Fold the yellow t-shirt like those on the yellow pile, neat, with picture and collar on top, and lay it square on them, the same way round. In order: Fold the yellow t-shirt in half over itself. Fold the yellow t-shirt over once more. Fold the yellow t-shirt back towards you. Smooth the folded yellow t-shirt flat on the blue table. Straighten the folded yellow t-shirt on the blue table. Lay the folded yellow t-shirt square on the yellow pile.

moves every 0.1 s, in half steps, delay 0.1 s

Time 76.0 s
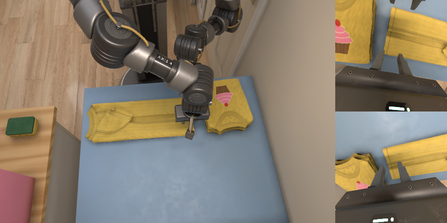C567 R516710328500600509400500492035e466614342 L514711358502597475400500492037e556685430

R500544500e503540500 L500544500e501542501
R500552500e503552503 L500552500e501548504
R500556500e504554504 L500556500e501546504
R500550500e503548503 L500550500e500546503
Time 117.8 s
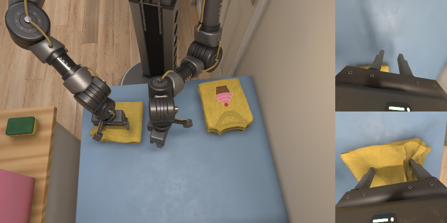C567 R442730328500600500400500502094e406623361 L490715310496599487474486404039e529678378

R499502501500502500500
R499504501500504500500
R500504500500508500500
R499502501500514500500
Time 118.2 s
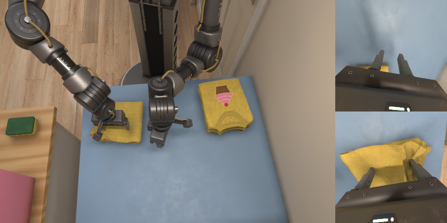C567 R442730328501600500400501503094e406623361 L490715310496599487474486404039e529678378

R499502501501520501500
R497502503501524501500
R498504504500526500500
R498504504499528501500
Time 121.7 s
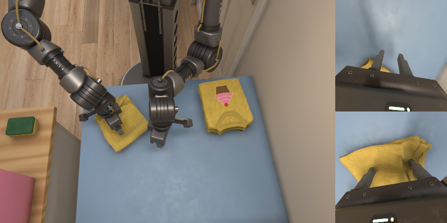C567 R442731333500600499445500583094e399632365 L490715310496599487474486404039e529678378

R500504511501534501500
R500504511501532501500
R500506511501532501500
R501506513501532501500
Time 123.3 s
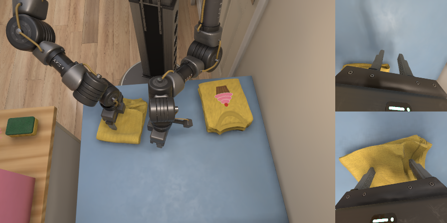C567 R444731341499600500522500598095e396640370 L490715310496599487474486404039e529678378

R501504507500510500500
R501506504500506500500
hold
hold
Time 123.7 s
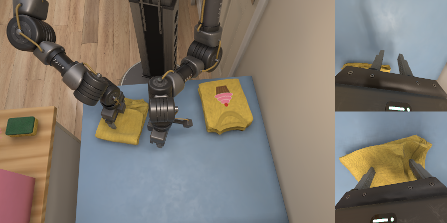C567 R445731341499600499528501596094e396641370 L490715310496599487474486404039e529678378

R500504503
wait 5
R500488503e497486491
R500476503503500497500e493474484
R500466503e489464480
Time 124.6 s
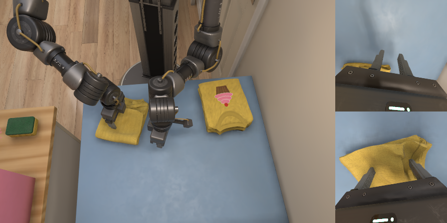C567 R445730341499600499528501596094e396640370 L490715310496599487474486404039e529678378

R499464499503500497490e489462480
R490468484500500494490e481458480
R484474469499500490484e471460484
R480478459497500489500e466468491
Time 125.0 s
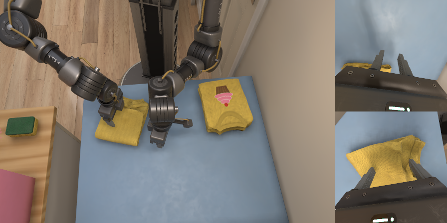C567 R444723340502600500528499596081e391631366 L490715310496599487474486404039e529678378

R480478456497500486491e466480496
R480480456497500486500e466484499
R480482459496498487500
R487488471
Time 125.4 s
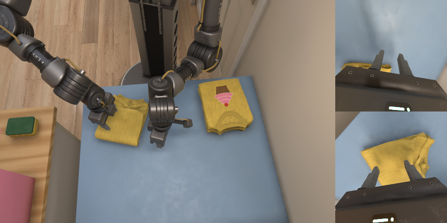C567 R440719332510599499528499596069e387628365 L490715310496599487474486404039e529678378

hold
hold
hold
R499500499502500496500
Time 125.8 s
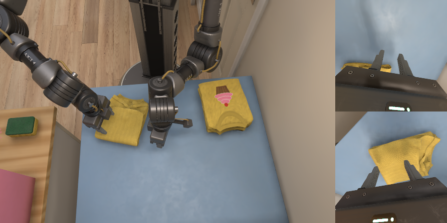C567 R438718329513599497527499596069e384627365 L490715310496599487474486404039e529678378

R496502496502500493495
R490504493503500489500 L494502500501500499500
R490506493505500487491 L489502503504500499500
R489506488505500485500 L480504502506498500500
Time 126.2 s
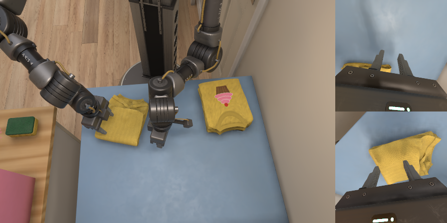C567 R437718328519598499526496596060e382627366 L490715310497599487474487404039e529678378

R489508488505498485495 L476504504507498499500
R488508487506498483500 L470508504509498497500
R488508487506498483496 L466508505511498497503
R488506487505500482500 L462508506513498499500
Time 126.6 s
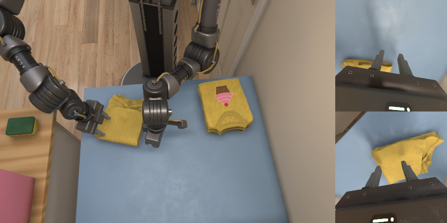C567 R435720326528596502525491596055e380628367 L486716311498600491475491404039e526677376

R488506487505500482496 L462508506513498496500
R486506488505498482500 L460508505513498496500
R486506488506498483496 L463508505511498497500
R489506488506498483500 L463508505513496499500
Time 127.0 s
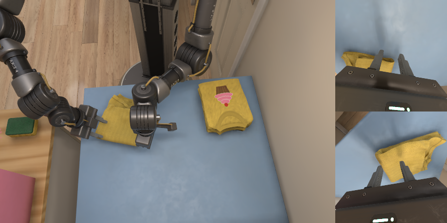C567 R433721323539592506523484596047e379630368 L478718312500600500476500403042e518674372

R490504487505500485500 L463508505511496497500
R493504490503500489500 L460506505511498497500
R493502493502500493500 L462508506511498497500
L462506506513498499500
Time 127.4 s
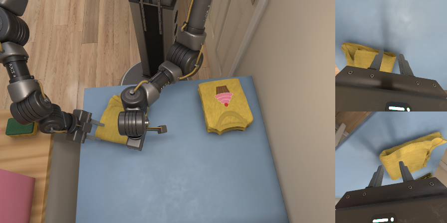C567 R431722321548587509520479596043e383630367 L471719313502600508478508403042e510671370

R499500499500500497500 L462508506511498497500
L466506505511498497500
L473506504509498497500
L479502501507498499500
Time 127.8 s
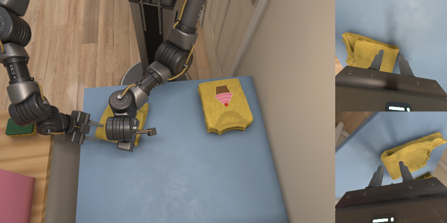C567 R430722321550586509520478596043e384630367 L463721314503599517480517404042e501667368

L484502501
L490500501
L497500503500500500500
L501500501
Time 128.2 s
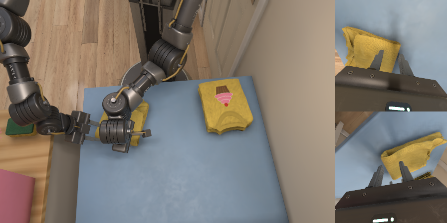C567 R430722321550586509520478596043e384631367 L460721315504598520481520404042e497665366

hold
hold
L500500500
R500500500500500500494 L500500500500500500496
R500506497 L499506496
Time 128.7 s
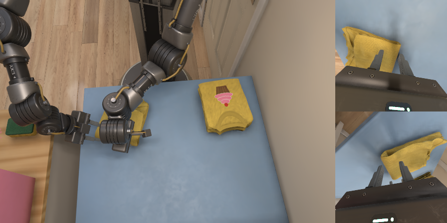C567 R430722321550586509520478596043e384631367 L460721315504598520481520404042e497665366

R499510493500500500489 L499510493500500500491
R497514491 L499514490
R497514491 L499514490
R500514494 L497514494
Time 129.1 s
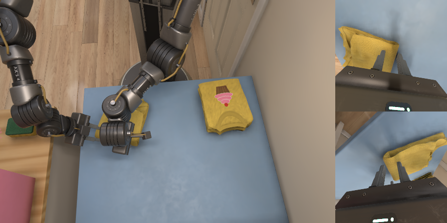C567 R430724319550586509520478596032e387631366 L460723313504598520481521404033e495664366

R500514497 L499516499
R500514500 L500516500
R500514500 L500518500
R501514501 L499516499
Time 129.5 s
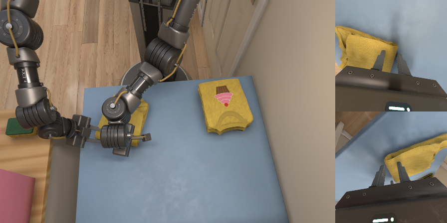C567 R430727319550586509520478596032e393632366 L460727313504598520481521404033e493663366

R500514500 L500516500
R500514500 L500516500
R500512500 L500516500
R500508500 L500512500
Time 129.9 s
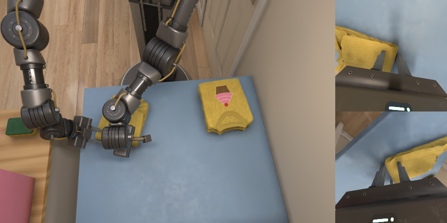C567 R430730319550586509520478596032e397634366 L459730313504598520481521404033e492662366

R500504500
hold
hold
hold
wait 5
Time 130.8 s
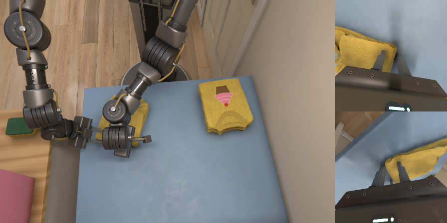C567 R430730319550586509520478596032e398634366 L459731313504598520481521404033e491662366

hold
hold
hold
hold
hold
hold
hold
hold
hold
hold
hold
hold
R500500500500500500496 L500500500500500500496
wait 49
R500500500500500500495 L500500500500500500495
hold
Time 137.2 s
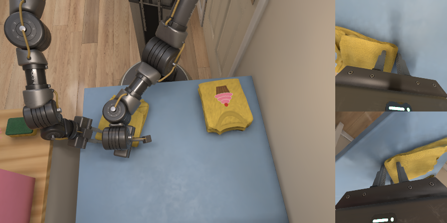C567 R430730319550586509520478596029e398634366 L459731313504598520481521404029e491662366

hold
hold
R500500500500500500495 L500500500500500500495
hold
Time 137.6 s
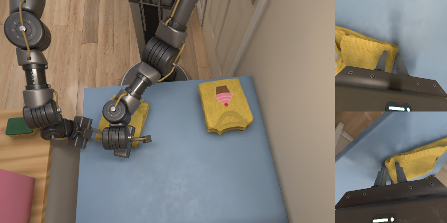C567 R430730319550586509520478596024e398634366 L459731313504598520481521404024e491662366

hold
hold
R500502500499500501495 L500502500500500500495
hold
hold
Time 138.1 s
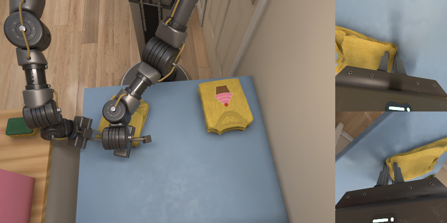C567 R430730319550586509520479596015e398634366 L459731313504598520481521404016e491662366

hold
R500502500500500500495 L500500500500500500494
hold
L501502499
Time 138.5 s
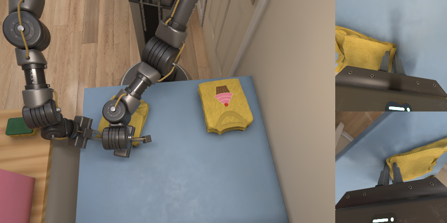C567 R430730319550586509520479596011e398634366 L459731313504598521481521404012e491662366

R500502500500500500494 L501504499500500500494
R500502500500500500494 L501502499500500500494
hold
hold
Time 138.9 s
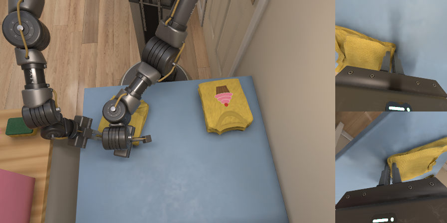C567 R430730319550586509520478596007e397634366 L459731313504598521481521404008e491661366

hold
R499504499
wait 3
R499496499e508494500 L500496500e499492501
R499482499e508480500 L500482500e499478501
R500466500e503462500 L500464500e501462501
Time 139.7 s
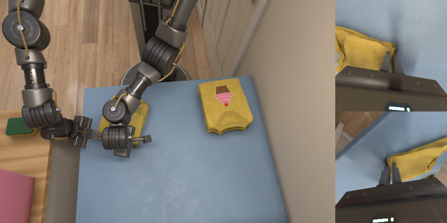C567 R430729319550586509520478596007e398633366 L459730313504598521481521404008e491660366

R501450501e493450498 L500448500e501454501
R501440501e487444498 L500440500e503452500
R500442500e492446497 L500442500e501452499
R500450500e496450498 L501450499e500454500
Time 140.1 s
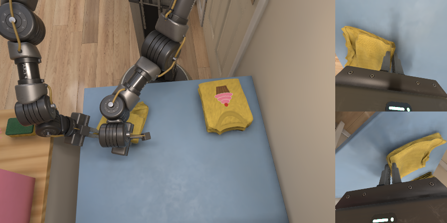C567 R430721319550586509520479596007e397625366 L459721313504598521481521404008e492653366

R500454500e501452499 L500454500e500454500
R500452500e500452500 L500454500e500454500
R500454500e503454500 L500456500e499454501
R500462500e513458502 L500462500e494452500
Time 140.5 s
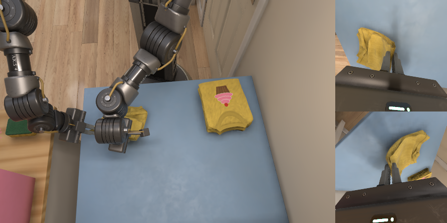C567 R430711319550586509520479596007e396616366 L459712313504598521481521404008e492644366

R499480501e518474502 L500480500e494464500
Re513490502 Le496484501
hold
R501500499
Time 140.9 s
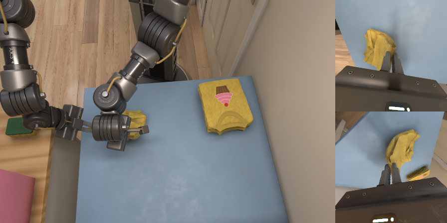C567 R430706319550586509520479596007e399610367 L459707313504598521481521404008e491637366

L500498500
hold
hold
hold
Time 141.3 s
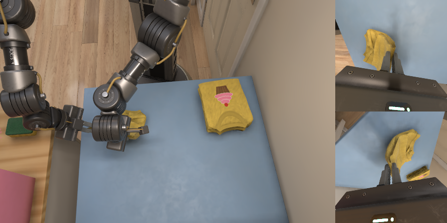C567 R430706319550586509520479596007e399610366 L459707313504598521481521404008e491637366

hold
hold
hold
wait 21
R503494500499500501500 L501492499497502500500
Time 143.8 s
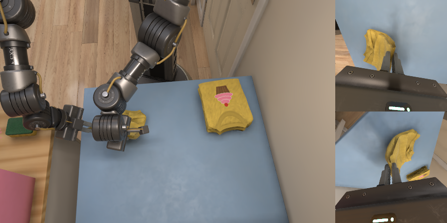C567 R430706319550586509520479596007e399610366 L459707313504598521481521404008e491637366

R504486499496500501500 L503484497494502500500
R504476496493500501500 L506474494493502501500
R503466494490500501500 L507468493490502501500
R507458493487502501500 L507460490487504501500
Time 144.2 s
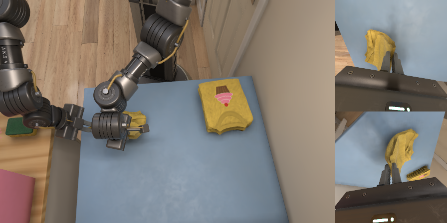C567 R431704318549587507520481596007e393609367 L460704312504598517480518404008e493639367

R509452492486504503500 L510456490487504501500
R513450490484506501500 L512450486486504503500
R514450489484506501500 L513452485484506501500
R516452490484506501500 L515454483483506502500
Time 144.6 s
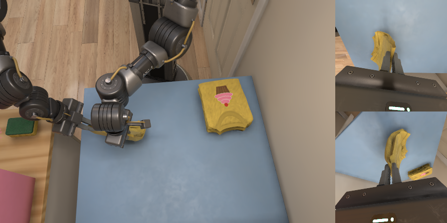C567 R432695317548588497522491597006e377608370 L461695310503600508477509403008e500642367

R516452488483506502500 L513454482483506502500
R514452489483508502500 L515454481483508502500
R517454489483508502500 L515452481483508502500
R517456489483508502500 L515454481483508505500
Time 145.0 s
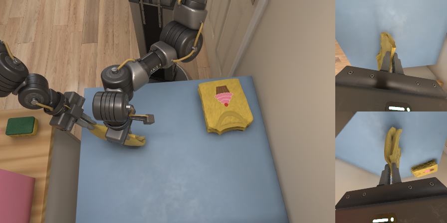C567 R435684314546587484528504596006e368607373 L464685306501600495472496404008e510644365

R519456488482508504500 L516456479483508505500
R520456486480510505500 L516456476482510504500
R522456485480510505500 L516456476482510504500
R522456485480510505500 L518456472480512505500
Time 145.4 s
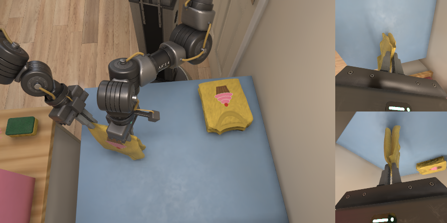C567 R439677312542586472532515593006e366607374 L467677302498599485467485407008e514644364

R522458485480512505500 L519458474480512505500
R524458485479514507500e507488490 L519460471479512507500
R526460484479514507500e513488488 L519460471480512508500
R524464485481512507500e517490486 L519464474481512507500
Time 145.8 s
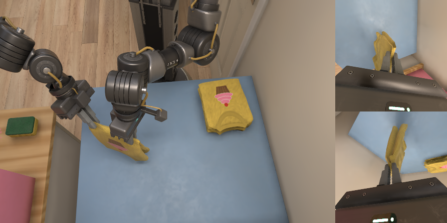C567 R443669309536583457539528588006e366605373 L470669297492596472461471413008e520645364

R522470488484510507500e520498489 L516470476484512507500
R514476489487508507500e517498492 L512478480487510504500
R512482492490506504500e511498495 L507484485490506504500
L504490493
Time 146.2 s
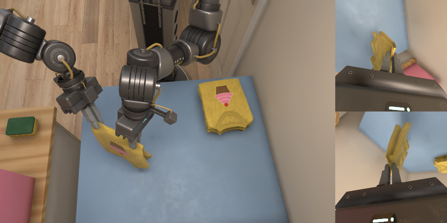C567 R447662306529579446543540581006e370604371 L474663292485592463456460420008e520647366

hold
R500498500
hold
hold
